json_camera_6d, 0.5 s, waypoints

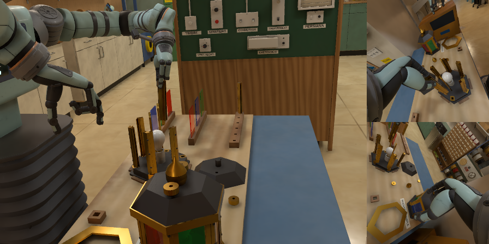R -181 2 609, 8 93 35, 91 -21 35, 40, tips 13 3 104, 13 75 105, 5 37 62. L -66 -107 994, -13 95 28, -34 -31 89, 0, tips 13 -29 105, 14 -45 106, 6 -38 53. Base. Camera 491, -8 -93 -35
{"right": {"position": [-0.181, 0.002, 0.609], "rotation": [-0.405, -0.293, 0.866, 0.911, -0.212, 0.354], "gripper": 0.040, "thumb": [0.013, 0.003, 0.104], "index": [0.013, 0.075, 0.105], "middle": [0.005, 0.037, 0.062]}, "left": {"position": [-0.066, -0.107, 0.994], "rotation": [-0.931, -0.026, -0.365, -0.340, -0.306, 0.889], "gripper": 0.000, "thumb": [0.013, -0.029, 0.105], "index": [0.014, -0.045, 0.106], "middle": [0.006, -0.038, 0.053]}, "base": [0.000, 0.000, 0.000]}

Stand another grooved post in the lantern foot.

{"right": {"position": [-0.181, 0.002, 0.609], "rotation": [-0.405, -0.293, 0.866, 0.911, -0.212, 0.354], "gripper": 0.040, "thumb": [0.013, 0.003, 0.105], "index": [0.013, 0.075, 0.105], "middle": [0.005, 0.037, 0.062]}, "left": {"position": [-0.063, -0.057, 1.013], "rotation": [-0.935, -0.030, -0.354, -0.328, -0.309, 0.893], "gripper": 0.000, "thumb": [0.014, -0.039, 0.101], "index": [0.016, -0.035, 0.102], "middle": [0.006, -0.038, 0.053]}, "base": [0.000, 0.000, 0.000]}
